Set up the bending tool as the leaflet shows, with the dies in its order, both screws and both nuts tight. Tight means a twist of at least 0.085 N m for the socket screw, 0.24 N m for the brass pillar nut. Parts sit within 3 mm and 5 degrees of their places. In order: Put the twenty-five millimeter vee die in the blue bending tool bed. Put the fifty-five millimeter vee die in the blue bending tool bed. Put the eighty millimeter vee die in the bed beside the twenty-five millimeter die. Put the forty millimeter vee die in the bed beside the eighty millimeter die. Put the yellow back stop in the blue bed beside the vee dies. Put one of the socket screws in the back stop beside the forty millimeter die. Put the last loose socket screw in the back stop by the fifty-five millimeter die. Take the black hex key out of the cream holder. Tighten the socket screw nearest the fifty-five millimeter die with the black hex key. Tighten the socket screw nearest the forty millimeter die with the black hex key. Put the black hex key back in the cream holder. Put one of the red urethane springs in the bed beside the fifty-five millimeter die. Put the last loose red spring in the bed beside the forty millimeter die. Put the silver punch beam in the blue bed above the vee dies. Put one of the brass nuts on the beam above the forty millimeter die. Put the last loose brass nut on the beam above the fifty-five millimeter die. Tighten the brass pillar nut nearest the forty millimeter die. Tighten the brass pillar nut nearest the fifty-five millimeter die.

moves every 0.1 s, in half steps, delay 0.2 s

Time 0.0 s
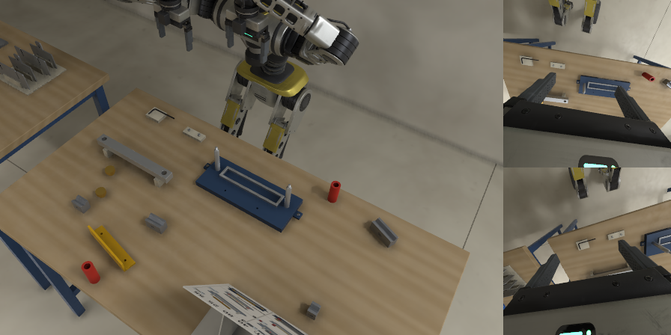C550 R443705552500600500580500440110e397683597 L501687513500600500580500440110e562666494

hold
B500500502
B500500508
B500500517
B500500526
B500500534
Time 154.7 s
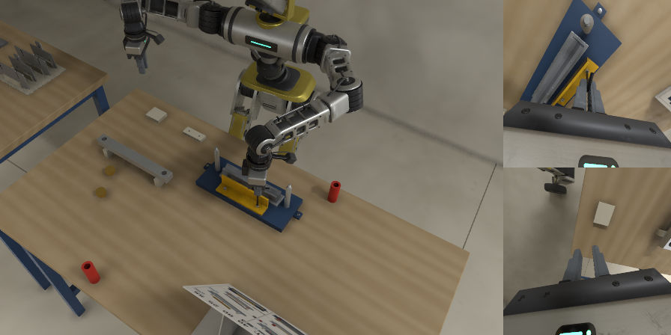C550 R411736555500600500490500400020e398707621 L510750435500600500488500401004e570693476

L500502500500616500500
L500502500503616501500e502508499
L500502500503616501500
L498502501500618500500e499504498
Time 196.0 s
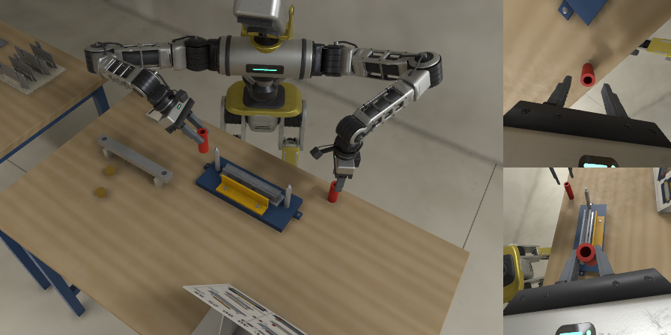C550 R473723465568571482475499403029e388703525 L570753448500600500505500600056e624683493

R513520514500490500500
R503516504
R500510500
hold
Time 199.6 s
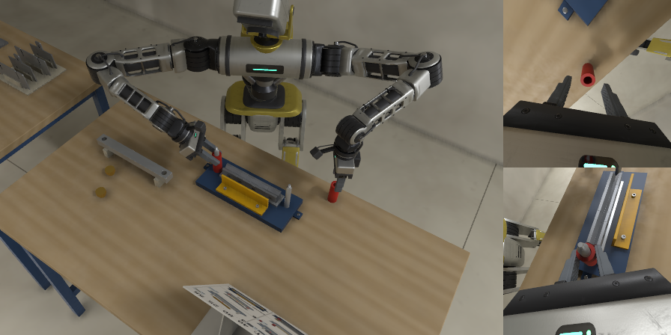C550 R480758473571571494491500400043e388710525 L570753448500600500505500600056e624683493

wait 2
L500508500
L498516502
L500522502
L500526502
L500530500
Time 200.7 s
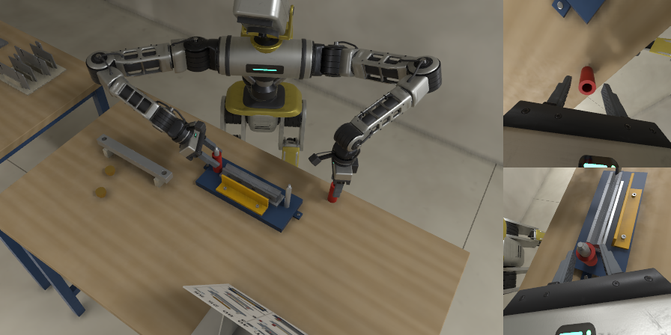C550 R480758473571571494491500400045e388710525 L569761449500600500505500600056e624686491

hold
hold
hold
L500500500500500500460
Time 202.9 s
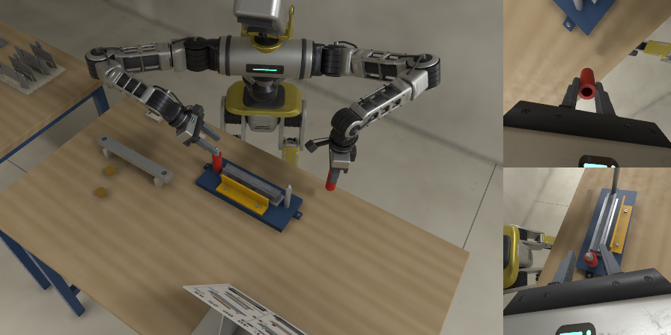C550 R479742473570571493490500400045e388707526 L565746447500600500507500600028e622683491

R407484503506520529500 L410436471500512500500
R389500504507522535500 L411452475500510500500
R379512508510522537500 L420470478500510500500e425480472
R379522508511522536500 L439494482498510500500
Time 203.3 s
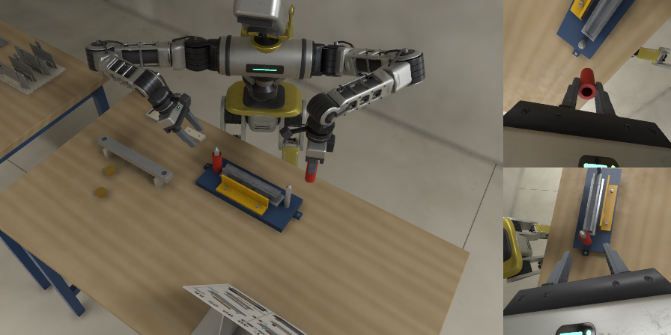C550 R462734474553584488478500403058e386705532 L545728441500600500517499599028e607674483

R379532508513522534500 L461510488498506500500
R381540508513522534500 L482516493
R386546511515520534500 L495514497
R398552511517520531500 L500510500
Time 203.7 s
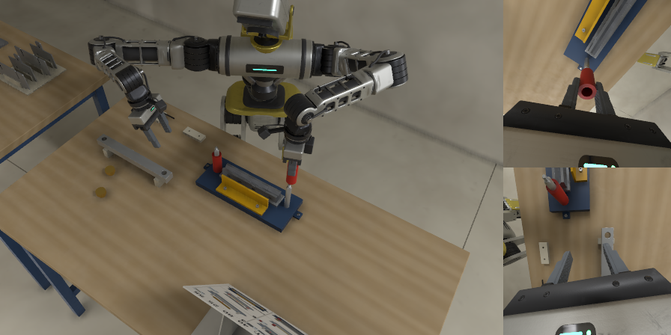C550 R435739476527596489461500408058e385707541 L533727438501600500522500598028e594672477

R410556510516518527500
R434554507511514522500
R458546504507508515500
R480534502504504507500
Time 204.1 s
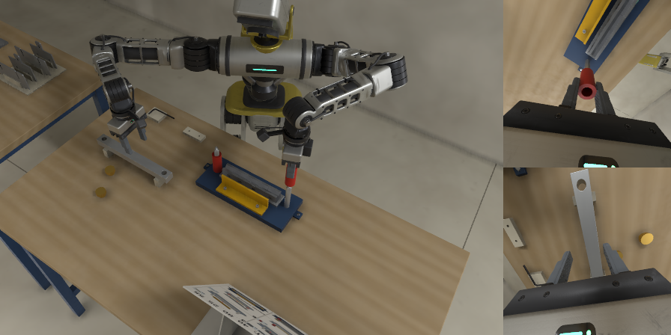C550 R414751478505600498448501415058e385709545 L533729438500600500522500598028e593673477

R494522501
R500510500500500502500
hold
hold
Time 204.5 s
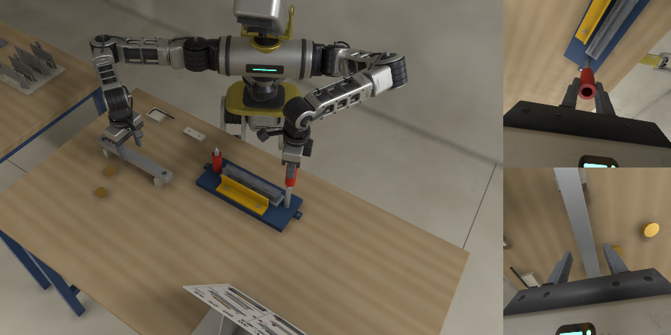C550 R410757478500600500446500416058e385709546 L533729438500600500522500598028e593673477

hold
L500506500
L500512500
L500516500
L500518500
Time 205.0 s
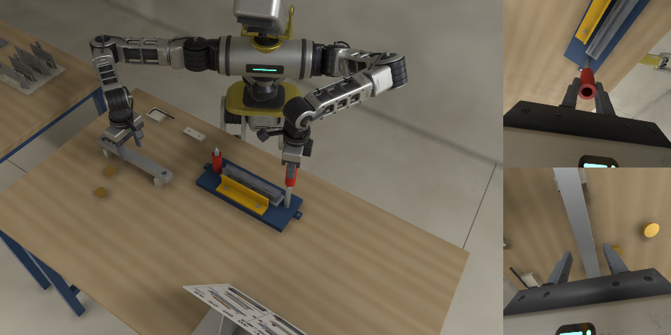C550 R410757478500600500446500416058e385709546 L533729438500600500522500598028e593673477

L500520500
L500518500
L500516500
L500514500
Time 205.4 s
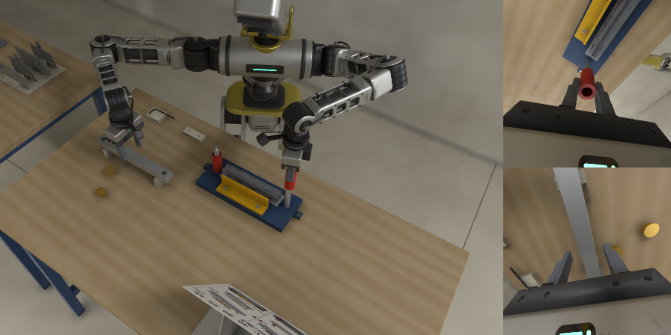C550 R410757478500600500446500416058e385709546 L533733438500600500522500598028e594675476

L500510500
hold
hold
hold
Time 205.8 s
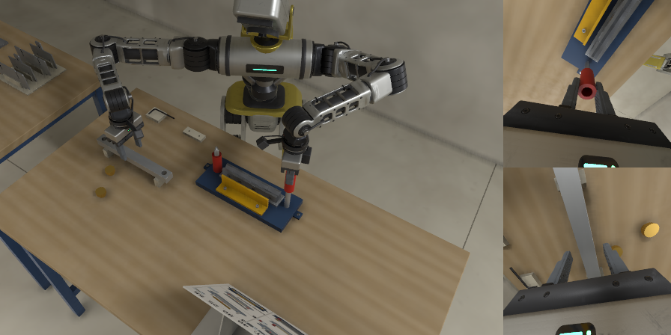C550 R410757478500600500446500416058e385709546 L533736438500600500522500598028e594676475

L500514500
L500530500
L500546500
L500554500
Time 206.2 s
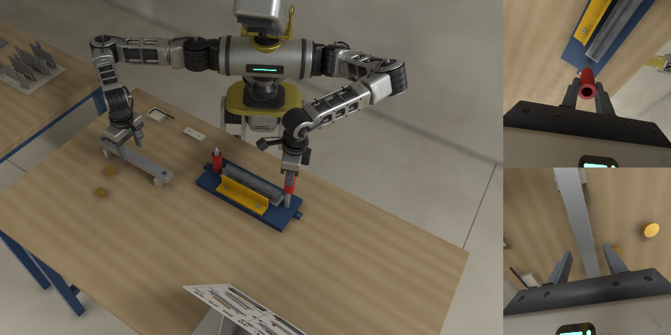C550 R410757478500600500446500416058e385709546 L533739438501600500522500598028e594676475

L502558500e500518492
L502558500e500518492
L500548500e498518492
L500538500e499516494
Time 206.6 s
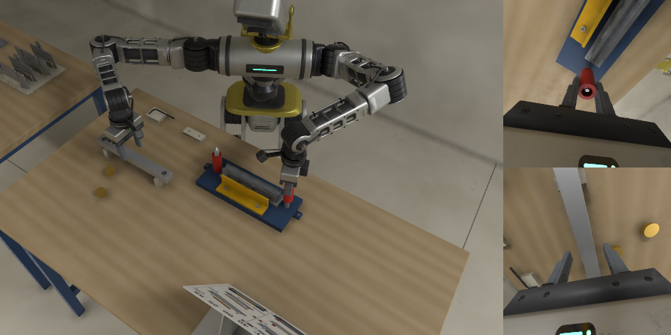C550 R410757478500600500446500416058e385709546 L533750438500600500522500598028e594681473

L500524500e499510496
R500500500 L500514500e502506498
Le502502500
hold
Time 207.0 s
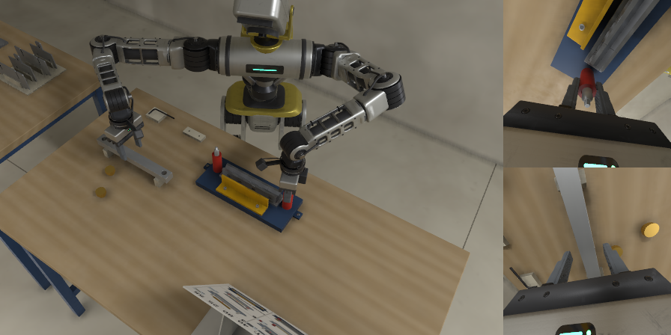C550 R410757478500600500446500416058e385709546 L533758438500600500522500598028e594684471

hold
L500502500500500500516
hold
L500502500
hold
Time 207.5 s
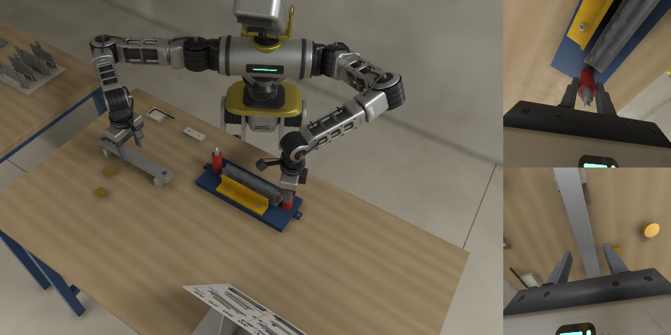C550 R410757478500600500446500416058e385709546 L533758438500600500522500598044e594685471

hold
hold
R500508500
R502516500
R502524502
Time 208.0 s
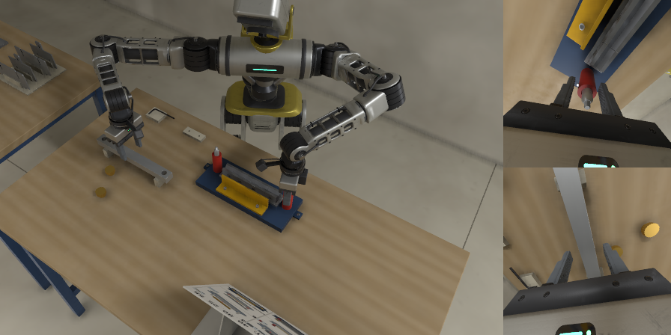C550 R410757478500600500446500416058e385709546 L533758438500600500522500598044e594685471

R502530500
R500530500
R500530500
R500524500
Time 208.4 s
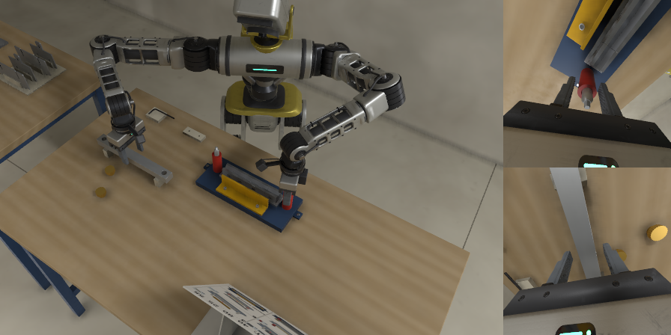C550 R410763478500600500446500416058e385709546 L533758438500600500522500598044e594685471

R500516500
R500510500
hold
hold
